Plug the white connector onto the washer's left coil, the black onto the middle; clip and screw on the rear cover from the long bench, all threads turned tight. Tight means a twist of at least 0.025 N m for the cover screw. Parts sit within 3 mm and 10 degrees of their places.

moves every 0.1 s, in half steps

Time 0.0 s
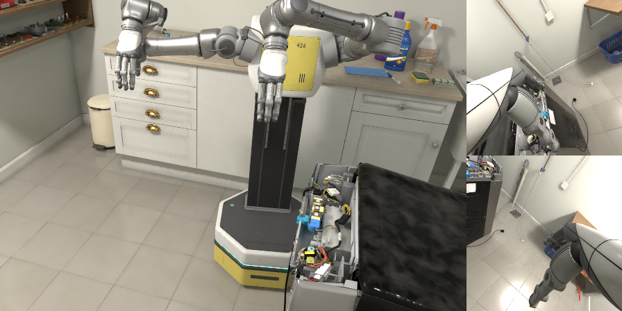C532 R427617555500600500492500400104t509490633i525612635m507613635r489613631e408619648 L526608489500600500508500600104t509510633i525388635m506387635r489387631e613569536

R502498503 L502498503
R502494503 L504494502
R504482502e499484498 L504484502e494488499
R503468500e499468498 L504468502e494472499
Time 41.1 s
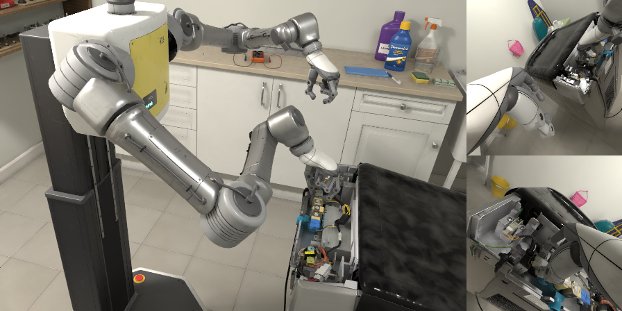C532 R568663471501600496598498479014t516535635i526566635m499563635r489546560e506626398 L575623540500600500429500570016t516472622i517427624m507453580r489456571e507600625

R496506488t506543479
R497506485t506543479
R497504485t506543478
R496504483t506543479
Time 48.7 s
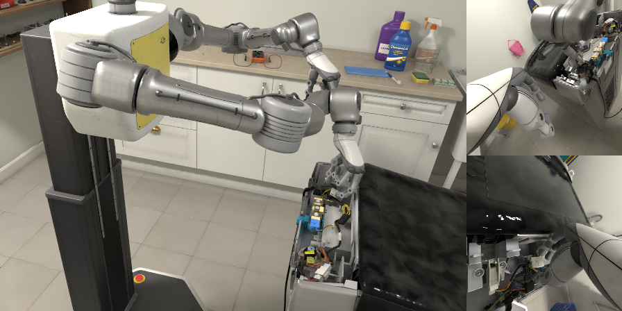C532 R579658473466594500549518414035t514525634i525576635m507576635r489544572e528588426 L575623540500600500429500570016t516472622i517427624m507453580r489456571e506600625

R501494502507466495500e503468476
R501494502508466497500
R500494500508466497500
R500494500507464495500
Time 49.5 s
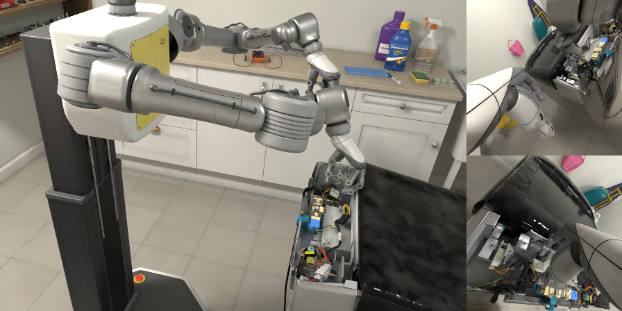C532 R581657473473596493584520450035t514525634i525576635m507576635r489544572e527582414 L575623540500600500429500570016t516472622i517427624m507453580r489456571e507600625

R498498501504484499500
R499498498
hold
hold
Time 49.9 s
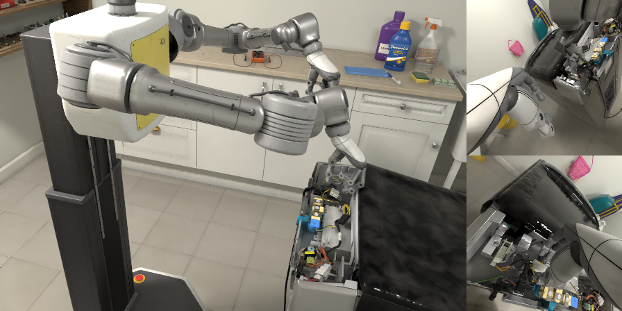C532 R581657474474596493588521457034t514525634i525576635m507576635r489544572e527582412 L575623540500600500429500570016t516472622i517427624m507453580r489456571e507600625

R493498500498498494500t500499500i500502500m499502500
R488498501495496489500t499496500i500505500m499506501
R484500501492496486500t499494500i500507500m500508500
R482500503493496483500m500505500e502496506
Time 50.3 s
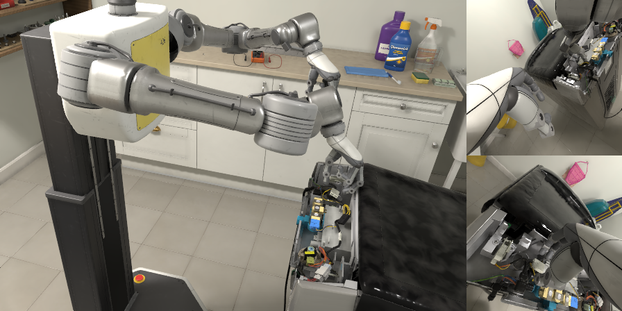C532 R580657474480597489590514458042t514522634i526580635m506581636r489544572e527582412 L575623540500600500429500570016t516472622i517427624m507453580r489456571e507600625

R483500504492494481500
R485502503492494481500
R487508502494496487500t500499500
R492512499497498492500
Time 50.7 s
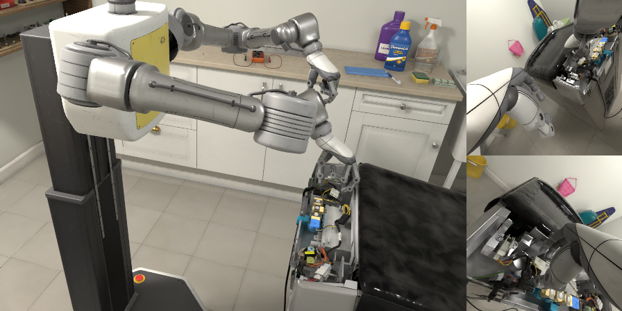C532 R578658474493598484592500461047t513519634i526583635m506583635r489544572e527582412 L575623540500600500429500570016t516472622i517427624m507453580r489456571e506600625

R494516495498500497500
R495518493t500503500i500499500m500498500
R498516494t501506500i500495500m500495500
R499514496501500502500
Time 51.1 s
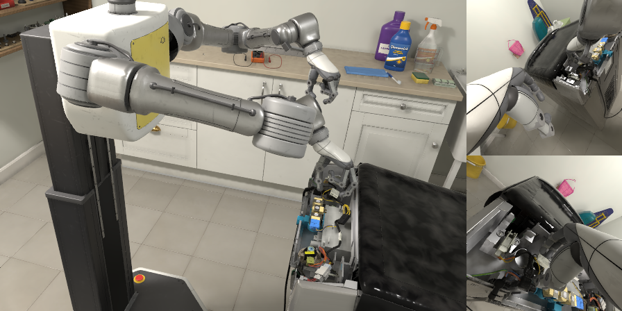C532 R578662474494598482592498461044t514521634i526581635m506581635r489544572e526584412 L575623540500600500429500570016t516472622i517427624m507453580r489456571e506600625

R499508496502500503500t501505500i500496500m500495500
R498500497503502505500t501504500i500495500m500495500
R498496497502502506500t500504499i500498500m500498500
R499498498502500506500t501517496i499491499m500492498r500500498
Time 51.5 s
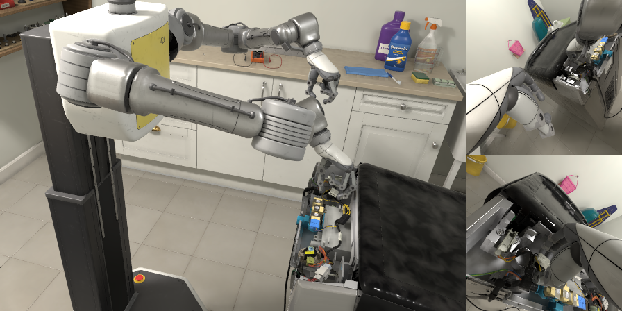C532 R578663473491598484592502460034t514526634i526576635m506575635r489544572e526585412 L575623540500600500429500570016t516472622i517427624m507453580r489456571e506600625

R499498498505500507500t503531490i498485496m500486495r500500497
R499498498505502507500t503532489i498483496m500485495r500500497
R499496498503502505500t498490502i501502501m500506502r500500502
R500498497501502504500t497484504i501507502m500510504
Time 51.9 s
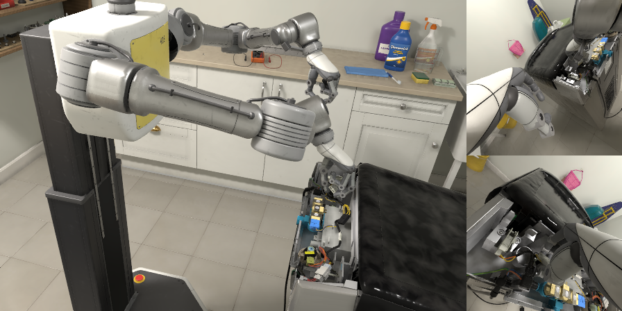C532 R578663474486598487591508460012t517540631i525568634m507567633r489544569e526585411 L575623540500600500429500570016t516472622i517427624m507453580r489456571e506600625

Rt497481504i501508502m500511504r500500502
Rt498488502m500503501
Rt498490501i500500499m500499499
Ri500499499
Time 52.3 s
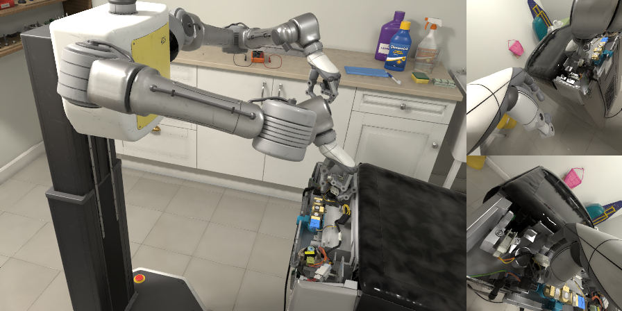C532 R578663473485598486591508459032t515527635i526576636m507575636r489544571e526585412 L575623540500600500429500570016t516472622i517427624m507453580r489456571e506600625

Rm500499499
Rt499493500
hold
hold
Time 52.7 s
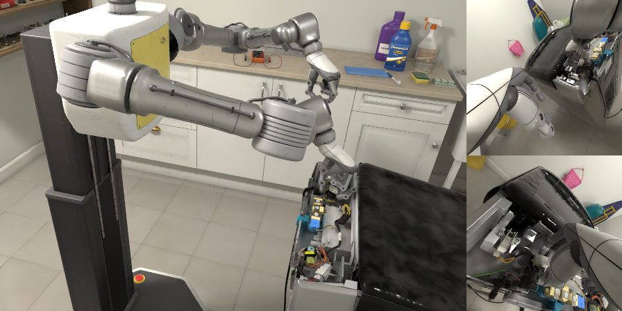C532 R578663473485598486591508459033t514525634i526575635m507574635r489543571e526585412 L575623540500600500429500570016t516472622i517427624m507453580r489456571e506600625

Rt499495500
hold
R499498498t499496500
R503498498501496502500
